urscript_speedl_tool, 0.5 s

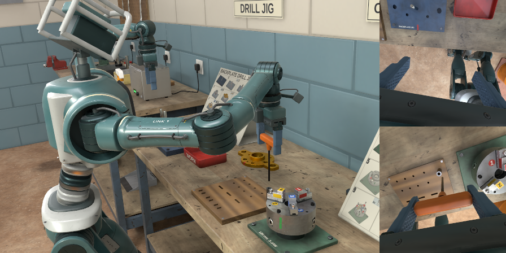R 196 424 1094, 0 100 1, 32 1 -95, 83. L -173 317 1558, 0 100 0, 25 0 -97, 110. Base. Camera 628, -2 31 95, 100 7 0

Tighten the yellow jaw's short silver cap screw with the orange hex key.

speedl(in_tool([-0.078, 0.167, -0.109, -0.01, 0.02, 1.04]), a=5) # right
rq_move(85) # right
speedl(in_tool([0.000, 0.000, 0.000, 0.00, 0.00, 0.00]), a=5) # left
rq_move(0) # left
set_base([0.000, 0.000, 0.000])
